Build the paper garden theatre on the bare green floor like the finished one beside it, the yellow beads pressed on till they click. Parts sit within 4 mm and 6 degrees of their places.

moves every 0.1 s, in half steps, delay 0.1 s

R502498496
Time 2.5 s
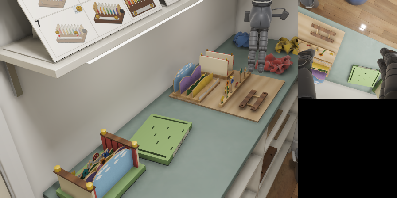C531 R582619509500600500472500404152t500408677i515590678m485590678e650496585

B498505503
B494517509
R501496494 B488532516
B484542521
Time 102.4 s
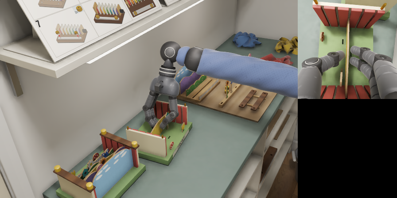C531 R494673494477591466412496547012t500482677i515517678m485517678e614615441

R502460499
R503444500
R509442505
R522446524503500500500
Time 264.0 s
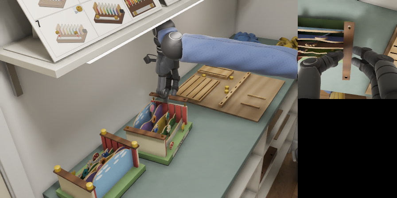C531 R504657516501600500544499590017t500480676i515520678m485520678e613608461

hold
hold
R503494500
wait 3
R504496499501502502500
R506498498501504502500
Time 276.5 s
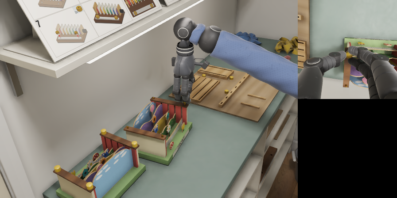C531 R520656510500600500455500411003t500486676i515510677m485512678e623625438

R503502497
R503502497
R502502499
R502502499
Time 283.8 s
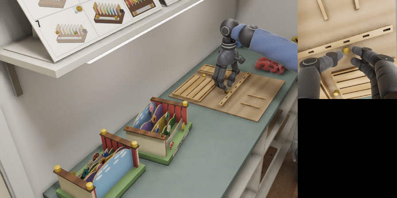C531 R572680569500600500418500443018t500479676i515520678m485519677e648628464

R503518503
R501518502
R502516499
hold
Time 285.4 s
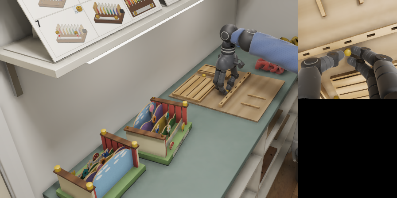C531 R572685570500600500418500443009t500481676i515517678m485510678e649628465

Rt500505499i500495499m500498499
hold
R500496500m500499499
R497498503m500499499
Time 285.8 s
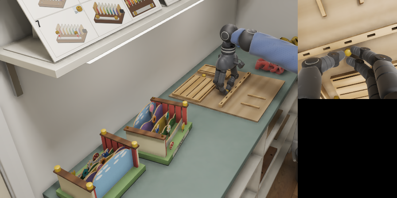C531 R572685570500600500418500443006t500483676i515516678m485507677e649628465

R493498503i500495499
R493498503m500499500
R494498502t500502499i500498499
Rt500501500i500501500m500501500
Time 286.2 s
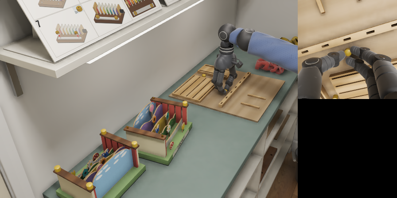C531 R570685571500600500418500443005t500483676i515516678m485507676e648627466

Rt500499500i500502500m500502500
Rt500497500i500503500m500504500
Rt500495500i500504500m500505500
Ri500504500
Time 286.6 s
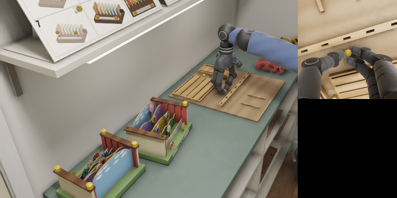C531 R570685571500600500418500443008t500482676i515518678m485509676e648626466

Rt500496500i500504500
Rt500497500
Rt500497500i500503500
hold
Rt500498501i500502501
Rt500499502i500500501m500508502
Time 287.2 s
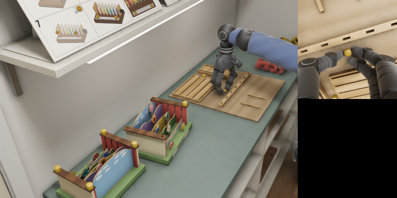C531 R570685571500600500418500443017t500478675i515522678m485512676e648626466

Rt500500501i500499500m500506501
R502488499t500503499i500497499m500503500
R502474499t500501500i500498500m500504500
R504458499
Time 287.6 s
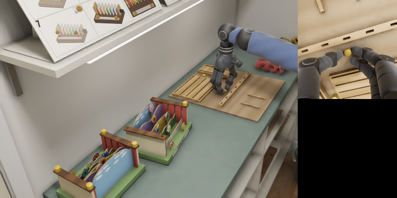C531 R570684571500600500418500443017t500479676i515520678m485517677e648626466

R507460497m500503501
R506476495
hold
R502496499
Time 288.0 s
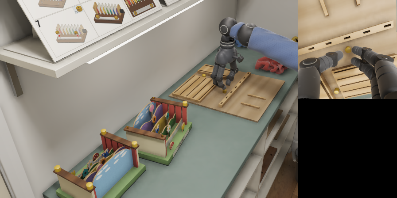C531 R571678571500600500418500443019t500479676i515520678m485520678e647627465

R502496499t500501500i500499500m500499500
R505506496t500502499i500498499m500498499
R508518494t500500501i500499500m500499500
R508526494
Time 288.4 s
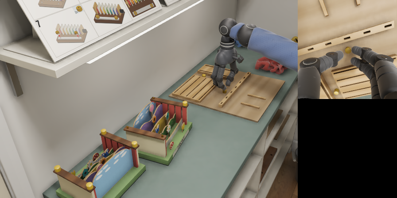C531 R571680570500600500418500443017t500480676i515519678m485519678e647627465

R506528495
R503520497
Rt500501499
hold
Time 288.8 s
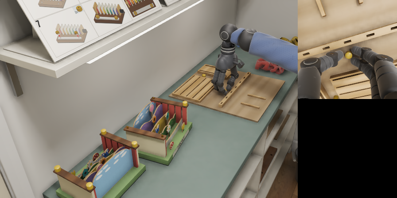C531 R572685570500600500418500443017t500479677i515519678m485519678e649628465

Rt500503499i500498500m500498500
Rt500505500i500495500m500495500
R503498497
Rt500504500i500495500m500495500
Rt500505500i500495500m500495500
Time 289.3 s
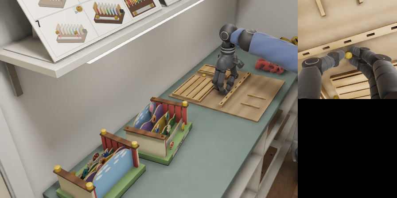C531 R572685570500600500418500443010t500483677i515515678m485515678e649628465

Rt500505500i500495500m500495500
Rt500499500i500495500m500500499
Rt500503499i500498499m500497499
Rt500508496i500495497m500494497
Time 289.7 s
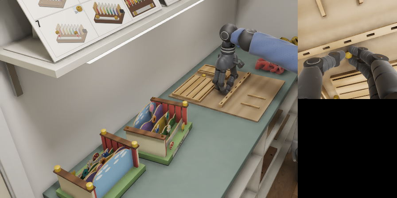C531 R572685570500600500418500443006t500484677i515511679m485514678e649628465

Rt500512495i500493496m500490496
Rt500513495i500492497
Ri500493497
hold
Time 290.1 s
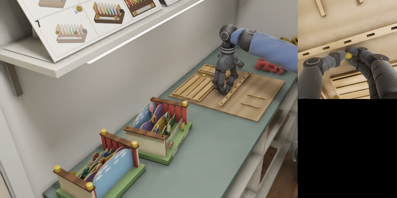C531 R572685570500600500418500443003t500486676i515511678m485512678e649628465

Rt500511496
hold
hold
R502488496
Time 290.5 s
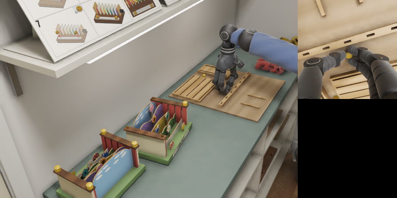C531 R572685570500600500418500443003t500486676i515511678m485512678e649628465

R501474494500498500500
R495466484
R485464468501496502500
R471468441501492502500
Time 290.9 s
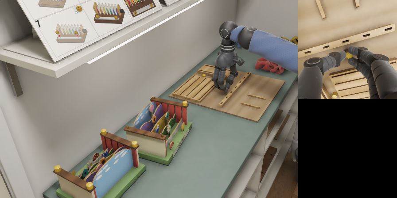C531 R571681568500600500418500442003t500486676i515511678m485512678e648628464

R458470419501490502500
R450470402501488502500
R446470397501486502500
R445468393501486502500
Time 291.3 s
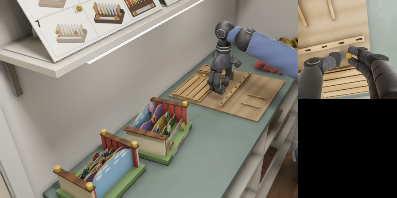C531 R561675551498600502423500436003t500486676i515511678m485512678e646632454

R444466391500486503500
R444466391500486503500
R442468393500486503500
R441468391501486502500
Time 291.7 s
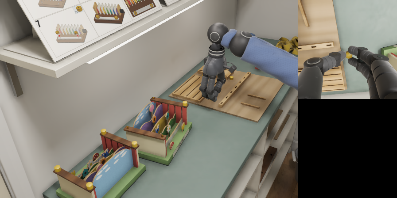C531 R549668529497600503430500429003t500486676i515511678m485512678e643635442

R442468393501488502500
R439468395501488502500
R436470395500486503500
R430470400500486503500
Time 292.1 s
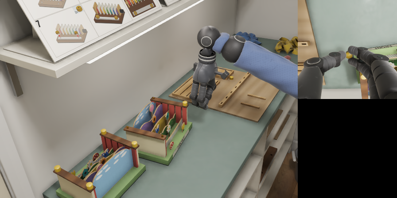C531 R536663507496600504437501422003t500486676i515511678m485512678e640636432

R424474402500486503500
R419474406501488502500
R417474410503488503500
R417472413503488503500
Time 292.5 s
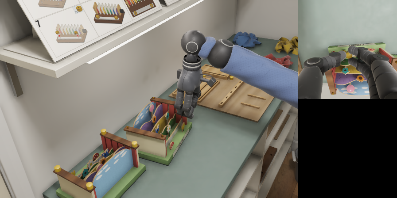C531 R519658487495600505444501417003t500486676i515511678m485512678e633634427

R417472410501488504500
R422480416499488498500
R427492425495488494500
R442500447492490491500
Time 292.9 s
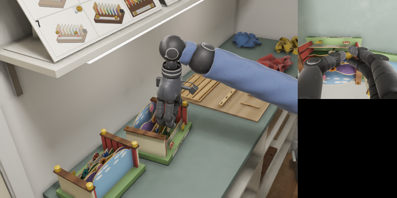C531 R502654469495600505452502412003t500486676i515511678m485512678e623629424

R457504463492492491500
R479502481495496494500
hold
R503496497
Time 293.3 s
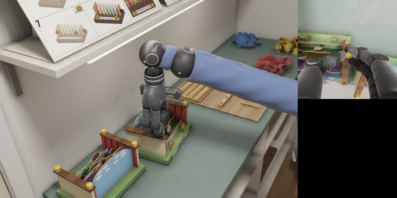C531 R494656462501600501456502410003t500486676i515511678m485512678e613622422

hold
hold
R507498499
R515498503
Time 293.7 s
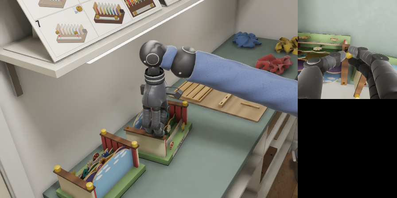C531 R494656462501600501456501410003t500486676i515511678m485512678e613622422

R520498502
R517496502
R511498501
R506500501
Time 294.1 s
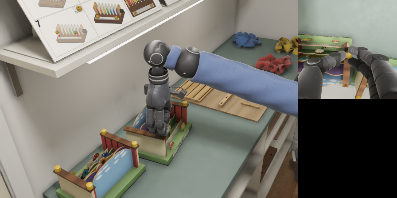C531 R497656463500600501456501410003t500486676i515511678m485512678e615623421

R504502499
R503502497
R503502497
R502502499
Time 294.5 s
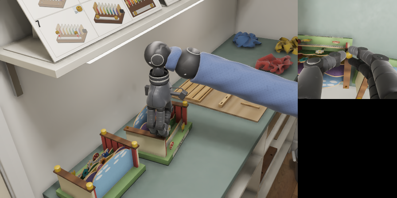C531 R497657463501600501456501410003t500486676i515511678m485512678e615624421

R502504499
R502504499
R503502497
hold
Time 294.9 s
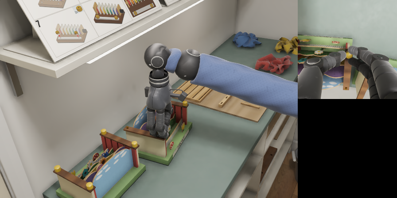C531 R497658463501600501456501410003t500486676i515511678m485512678e616624421

hold
R504498499
R504502499
R503506497
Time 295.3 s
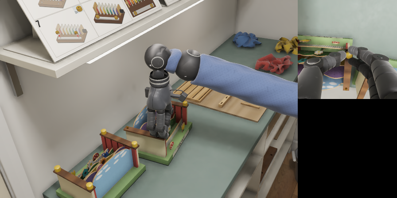C531 R497659463501600501456501410003t500486676i515511678m485512678e616624422

R503508497
R503512497
R503516497
R503518497
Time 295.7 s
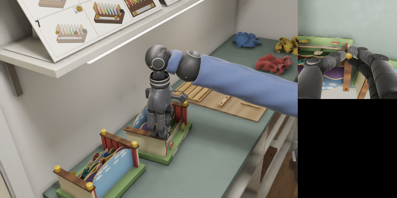C531 R497660463500600501456501410003t500486676i515510677m485512677e616624422

R504520499
R504522499
hold
R503514497
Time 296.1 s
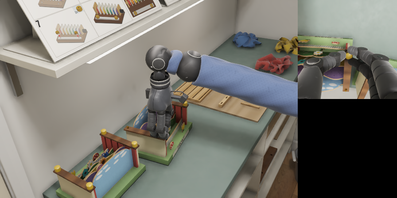C531 R497660463500600501456501410002t500485676i515509676m485512676e616624422

R503508497
R503500497
R503496497t500508497i500495499m500494499
R503494497t500503499i500498499m500497499
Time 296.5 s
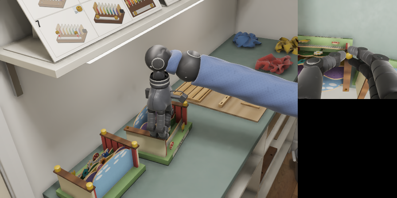C531 R497660463500600501456501410003t500486676i515510677m485513677e616624422

R503494497t500499500i500500499m500500499
Rt500498500i500502499m500501499
Rt500497500i500503500m500503500
Rt500496500i500504500m500504500
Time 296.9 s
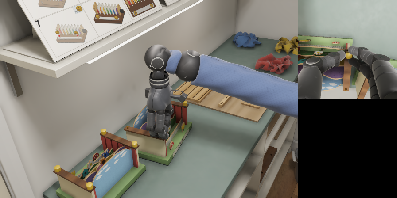C531 R497659463501600501456501410007t500483677i515511676m485514677e616624422

Ri500504500
Ri500504500
Rt500499500i500504501
Rt500499500m500502501
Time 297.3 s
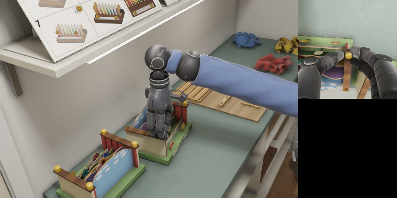C531 R497659463501600501456501410014t500480677i515516677m485517677e616624422

Ri500503501
R502490499
R502478499
R502472499
R503476500499500498500
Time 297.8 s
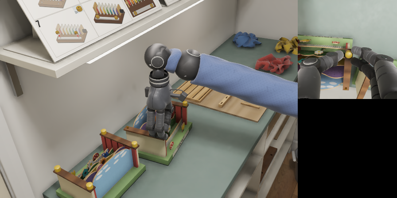C531 R497658463501600501456501410017t500479677i515519678m485519678e616624421

R503484500
hold
hold
Rt500505500i500497501m500496501
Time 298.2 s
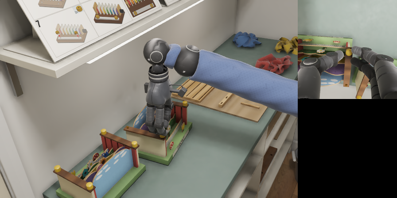C531 R497655463501600500456501410017t500479677i515519678m485519678e614623421

Ri500496501m500496501
Rt500505500m500495500
Rt500505500i500494500m500493500
Rt500505500i500494500m500494500
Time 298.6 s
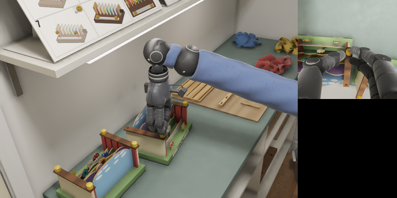C531 R497655463501600500456501410007t500485677i515515679m485514679e614623421

Rt500505500i500494500m500494500
Rt500505500i500494500m500495500
R503500497t500509496i500492497m500492497
R503502497t500521489i500483492m500482492
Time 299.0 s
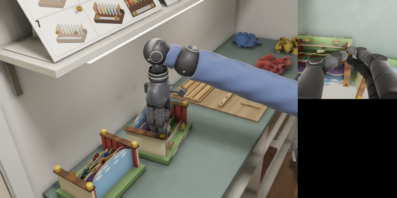C531 R497655463501600500456501410000t500490677i515509679m485508679e614623421

R503506497t500528484i500478488m500477488
R503508500t500531480i500475486m500475485
R504510499t500524485i500480490m500480489
R504512499t500516491i500487494m500486493
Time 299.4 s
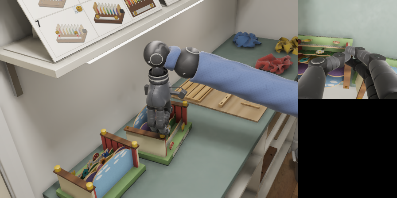C531 R497657464501600500456501410000t500497674i515504676m485503676e615623421

R505516496t500514492i500488494m500487494
R505518496t500511494i500490495m500489495
R505524496t500508496i500492496m500491496
R505528496
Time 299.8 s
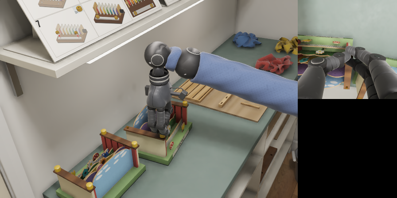C531 R497657464501600501456501410000t500497673i515505677m485504677e615623422

R506528495t500509496i500491496
R506528495t500510496i500490496m500489495
hold
Rt500511496i500489496m500488495
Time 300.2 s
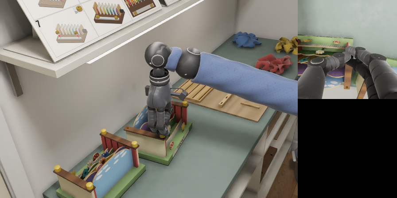C531 R497658464500600501456501410000t500497672i515505676m485505677e615623422

Rt500512495i500488495
Rm500487494
R506530495t500513494i500487494m500486494
R506532495
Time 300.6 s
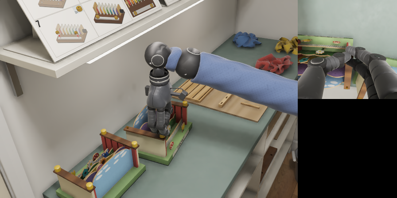C531 R497658464501600501456501410000t500497672i515505677m485505677e615623422

R506536495t500514493i500486493m500485493
R506538495
Rt500515493i500485493m500484493
R507538492m500484492
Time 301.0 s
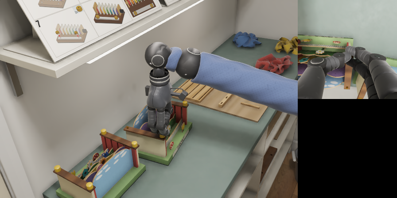C531 R497658464500600501456501410000t500498672i515504676m485504677e615623422

Rt500516492m500483492
Rt500517492i500484492
Rm500482492
Rt500518491i500483491m500482491
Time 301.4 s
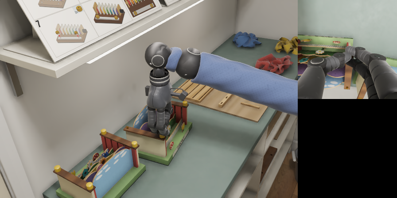C531 R497658464500600501456501410000t500498672i515504676m485504676e615623422

R508542494m500481491
R508544494t500519490i500482491
R508546494m500480490
R507546492t500520490i500481491
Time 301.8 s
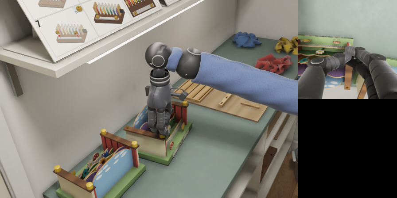C531 R497658464500600501456501410000t500498671i515504676m485504676e615623422

Rt500520489i500481490m500479490
Rt500521489i500480490
Rm500479489
Rt500522488i500479489m500478489
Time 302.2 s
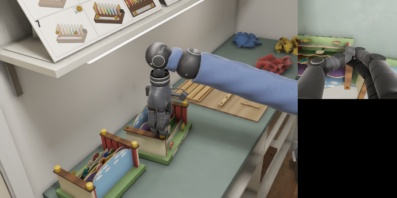C531 R497658464500600501456501410000t500499671i515504676m485504676e615623422

hold
R507542492500498497500t500522487i500478488m500477488
R507532492t500523487
R504518492i500477488m500476488
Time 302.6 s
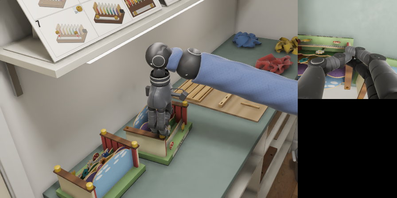C531 R497658464500600501456501410000t500499671i515504676m485503676e615623422

R502502493t500524486m500476487
R503488495t500524485i500476487m500475486
R506476498501500502500t500525484
R513468500502500506500t500526482i500475486m500474485
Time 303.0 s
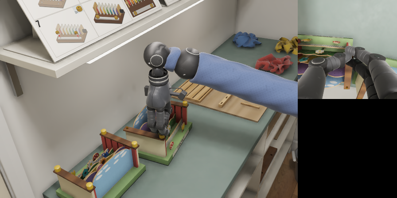C531 R497657464501600501457501410000t500499672i515504676m485503676e615623422

R531472506506500513500m500475485
R547484514508500519500t500526483i500476486m500476486
R565498527512498524500t500516490i500485491m500485491
R579508541512496524500t500496500i500503498m500503498
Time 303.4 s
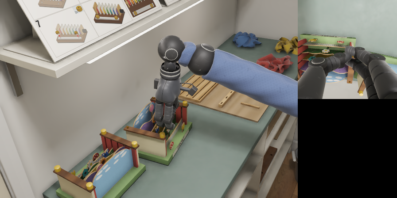C531 R503653466490599505457501410000t500499672i515503676m485503676e622628420

R585514565t500482504i500515501m500515501
R584512582500496500500t500480505i500516502m500516502
R578514591498494491500t500481505
R577516589497494490500t500492502
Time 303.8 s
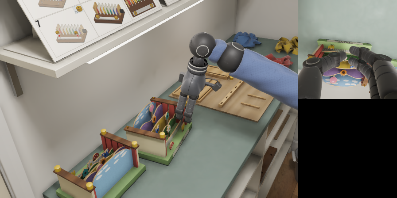C531 R520655480483598508460500409011t500483676i515516677m485516677e637637418

R583518590498496491500
R585516586501496494500
R585516586501496494500
R583516587499494493500
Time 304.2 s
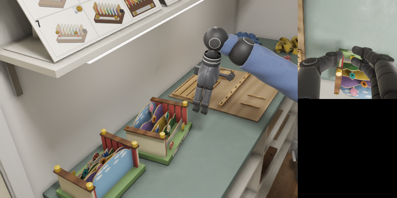C531 R537659499487599506463501407019t500478677i515520678m485520678e640638420

R584516589498494491500e515500542
R581516589498496491500e516500546
R583518587499496493500e515498547
R583518587499496493500
